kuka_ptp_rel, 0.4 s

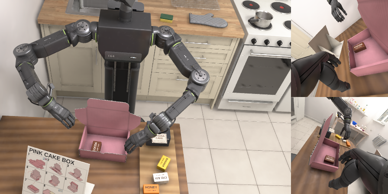R joints 63 63 -60 96 108 -72 -36, 493 -251 1023, -16 7 -98, 42 91 0, 60, tips 12 3 105, 17 75 105, 3 75 105, -10 76 102, -23 78 91. L joints 78 36 -90 80 107 -44 -38, 583 72 958, 3 -10 -99, -33 94 -11, 57, tips 13 -4 105, 17 -74 105, 3 -74 105, -11 -75 103, -23 -76 92. Torso joints 770. Base. Camera 1398 -13 2148, -69 9 -72, 2 99 10

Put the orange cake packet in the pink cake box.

R: PTP_REL {A1 -0.09, A2 -0.04, A3 -0.04, A4 -0.08, A5 -0.03, A6 0.09, A7 -0.10}
R: GRIP(59.6)
L: PTP_REL {A1 3.22, A2 1.28, A3 -6.15, A4 -0.92, A5 -14.87, A6 10.33, A7 27.21}
L: GRIP(62.3)
SET_torso({t1 0.9})
